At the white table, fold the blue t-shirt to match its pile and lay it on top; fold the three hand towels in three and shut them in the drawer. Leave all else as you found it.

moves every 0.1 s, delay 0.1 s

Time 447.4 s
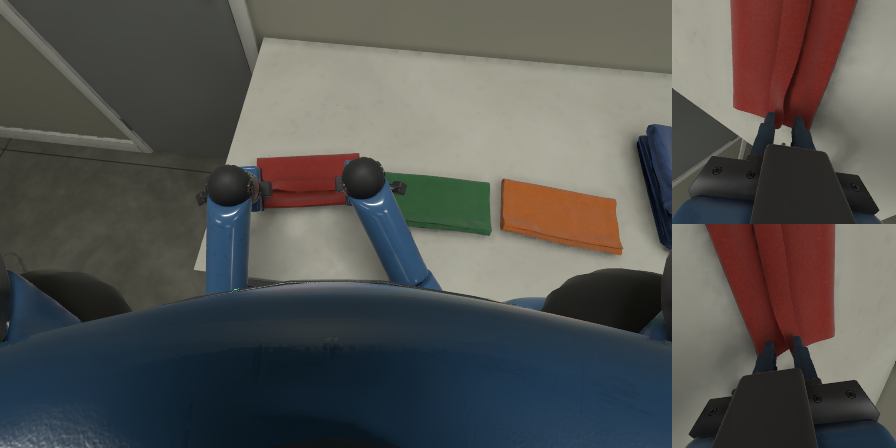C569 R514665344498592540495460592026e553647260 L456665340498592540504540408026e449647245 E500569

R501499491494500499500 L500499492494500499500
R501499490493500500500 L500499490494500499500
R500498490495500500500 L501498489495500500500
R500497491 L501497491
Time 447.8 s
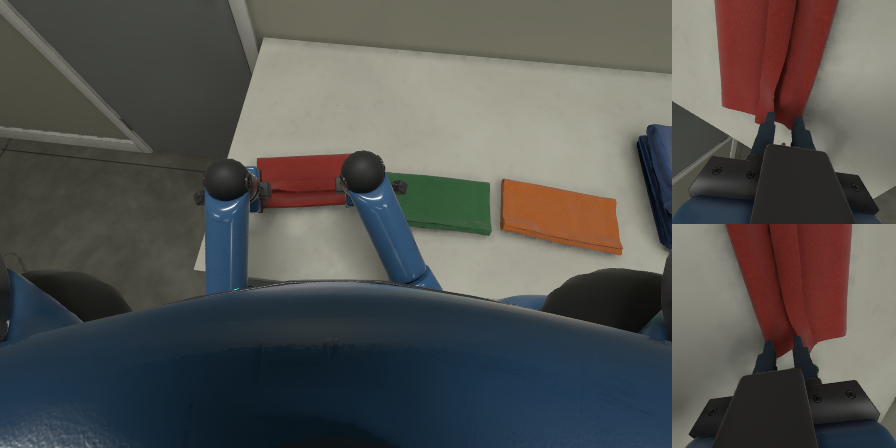C569 R514664339499595532495468595026e552647261 L457664336498595532505532405026e449647247 E500569

R500497492499500500500 L501497492499500500500
R501496492 L500496492
R501496493 L500495493
R500496495 L500496495
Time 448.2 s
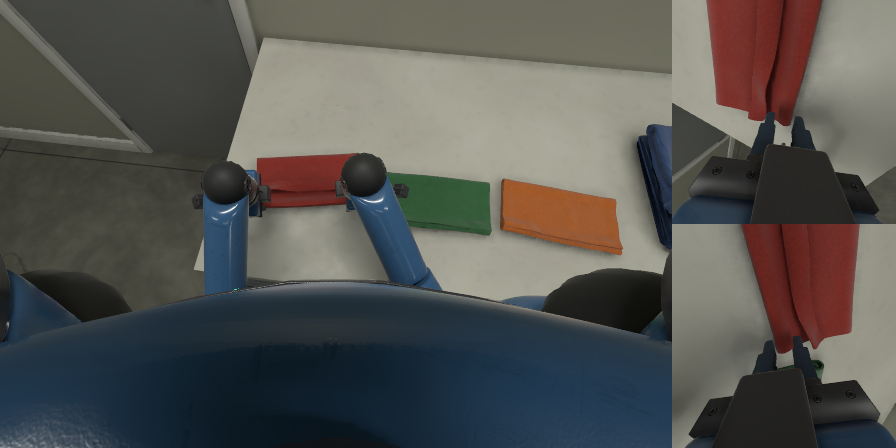C569 R515663336499595531495469595026e553647260 L457663332498595531505531405026e449647245 E500569

R500496496 L500497496
R500497497 L500497497
hold
hold
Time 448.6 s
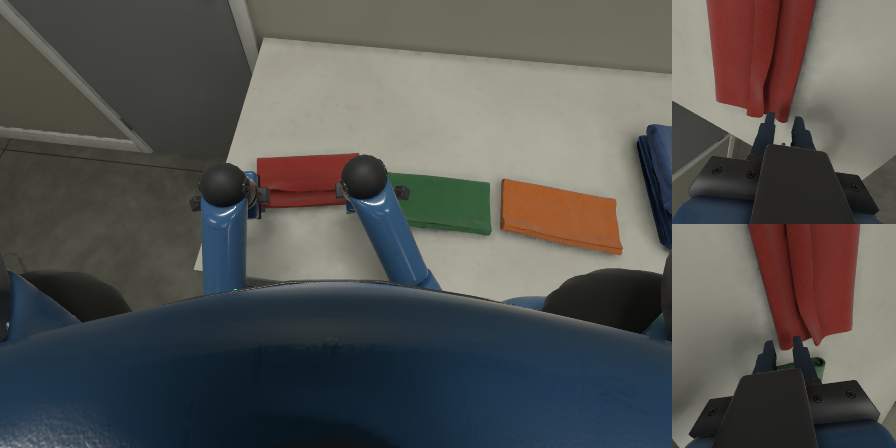C569 R515662335499595531495469595026e553647259 L457662331498595531505531405026e449647245 E500569

hold
B496500500
B483500500
B467500500
B456500501
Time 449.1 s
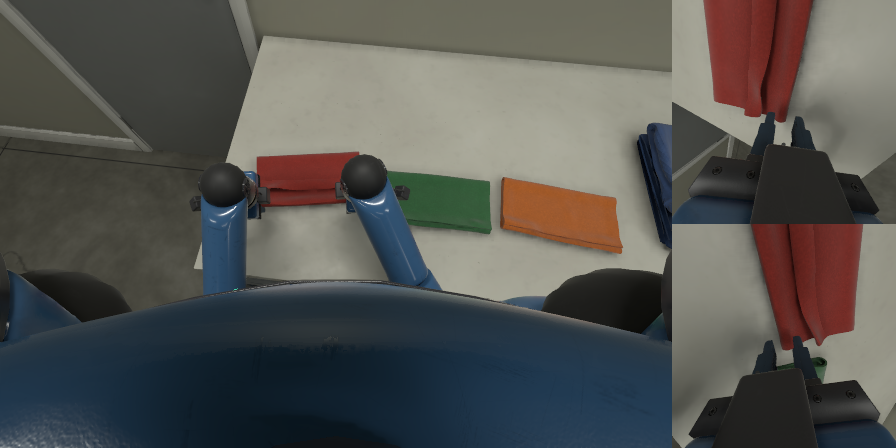C569 R515662334499595530495470595026e553647254 L457662330498595530505530405026e449647240 E500569

B452500501
B456500500
B468500500
B485500500
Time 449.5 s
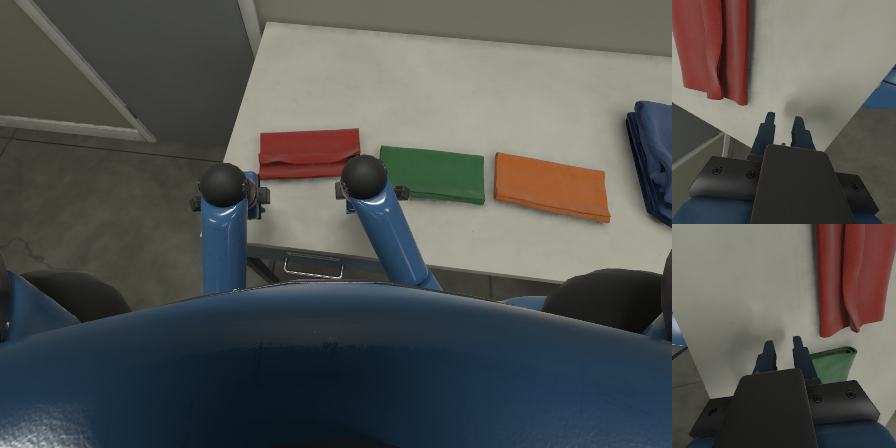C568 R515661336499595532495468595026e553647261 L457661332498595532505532405026e449647246 E500569

hold
hold
hold
hold
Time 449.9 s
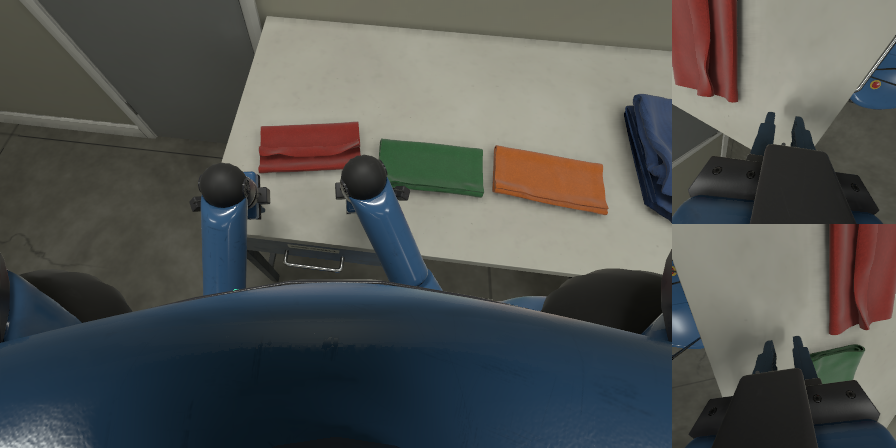C569 R515662334499595531495469595026e553647258 L457662331498595531505531405026e449647243 E500569

hold
hold
hold
hold
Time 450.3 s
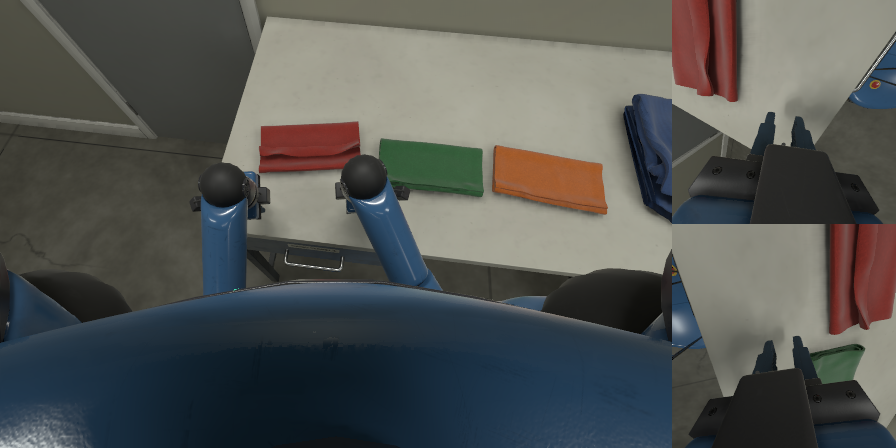C569 R515662335499595531495469595026e553647260 L457662331498595531505531405026e449647245 E500569

hold
R499498504 L502498504
R497496509501500500496 L504496510501500500496
R496495516 L505495518
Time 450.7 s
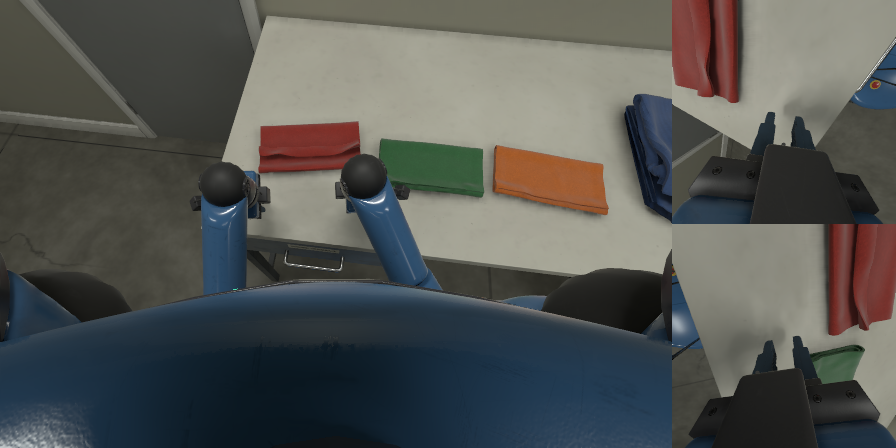C569 R514661337499595531495469595026e552646262 L457661333498595531505531405026e449647248 E500569

R496495521500500500492 L506495523500500500492
R495495523 L506495525500500500500
R495495523501500500496 L506495525501500500488
R496495523 L505495524
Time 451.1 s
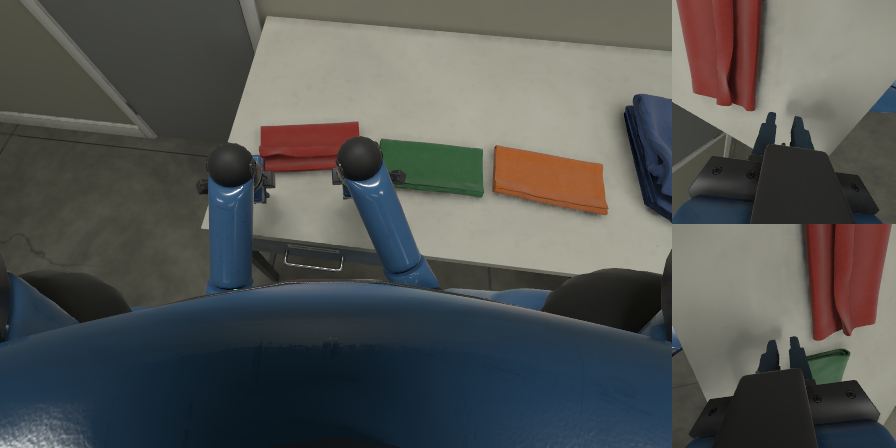C569 R512659345499595531495468595014e548645269 L460659342498595532505532405014e451647258 E500569

R496496523501500501496 L505496524500500500496
R496497523 L504497524
R497498524500500500500 L504498525
R497499524 L503499525
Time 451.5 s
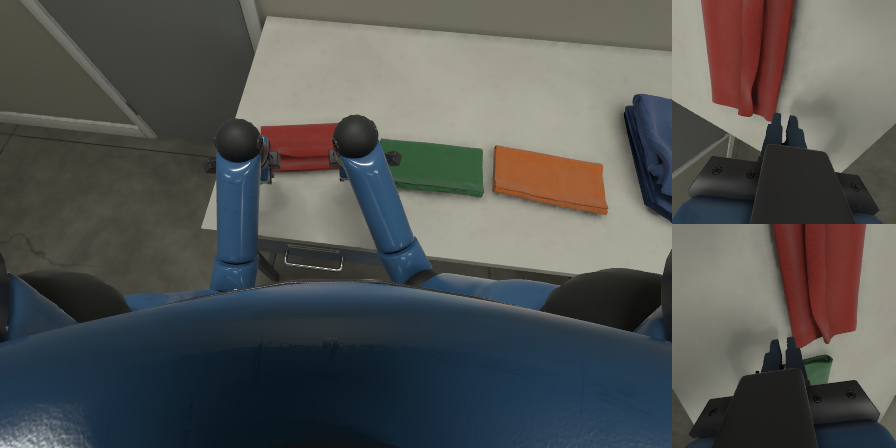C569 R510658356498595532495468594010e544642278 L462658353498595532505532405010e453645270 E500569

R497499524500500500497 L502499524500500500497
R499500523498500500500 L501500524498500500500
R499501524496500500500 L500500524496500500500
R499501524494500500500 L499501524495500500500
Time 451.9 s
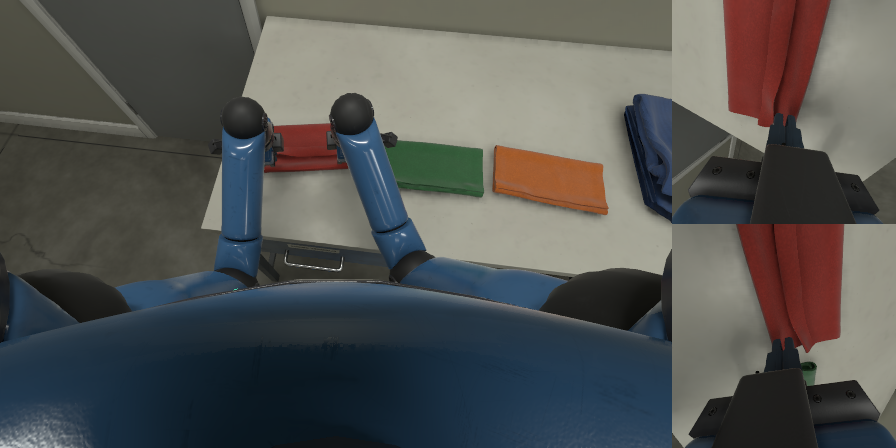C569 R510658367499595530495470595005e541639287 L463658365498596530505530405005e454642281 E500569

R499502524493500500495 L498502524493500499495
R499503523492500499500 L498503523492500499500
R499504522492500499500 L498504521492500500500
R499507521492500500500 L499507521492500500500
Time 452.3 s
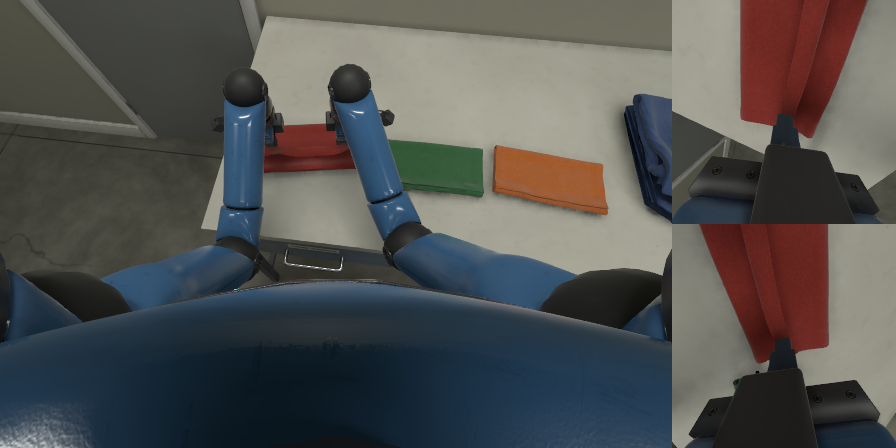C569 R509659377499598519495481598000e538631300 L462659375499598519505519402000e455637294 E500569

R499510519491500500500 L499510520491500499500
R500513512492500500500 L499513512492500499500
R500514504494500500500 L499515504494500500500
R500513499496500500500 L500513499495500500500
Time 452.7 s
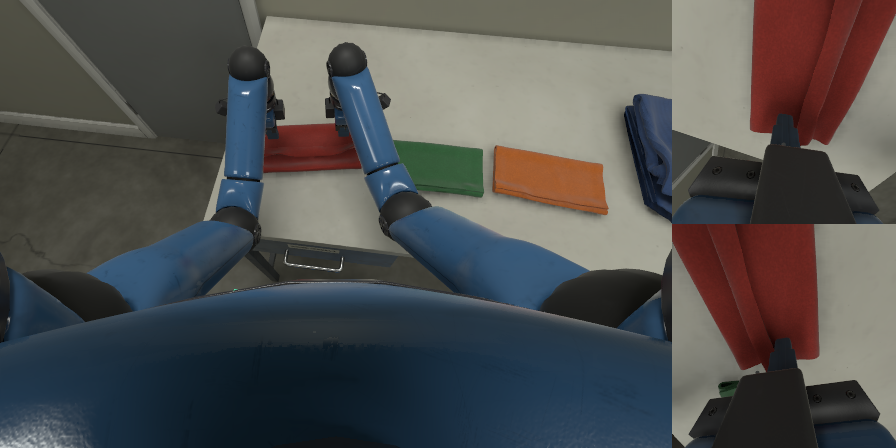C569 R509665383500600506495494600000e537625308 L461665381500600506505506400000e455631303 E500569

R500509498497500500500 L501508498497500500500
L500504498
R500501500 L500502499
hold
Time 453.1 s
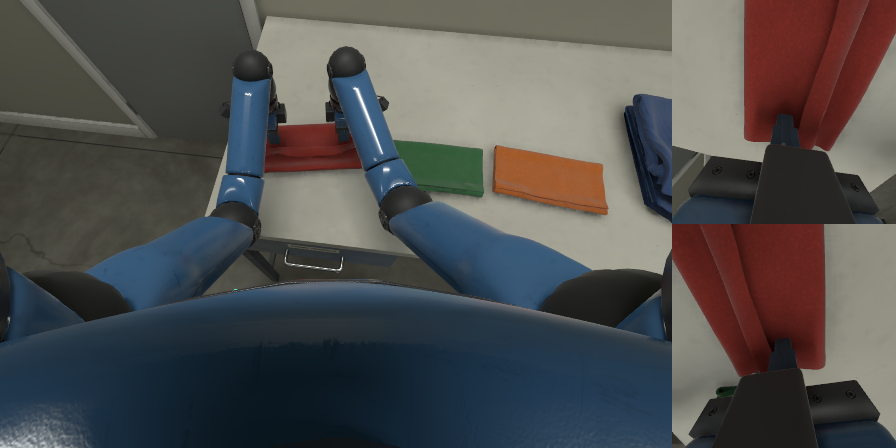C569 R509668384500600502495498600000e536624309 L461668381500600502505502400000e455631303 E500569

hold
R500500497 L501500498
R500500495 L501500495
R500500492500501500500 L501500492
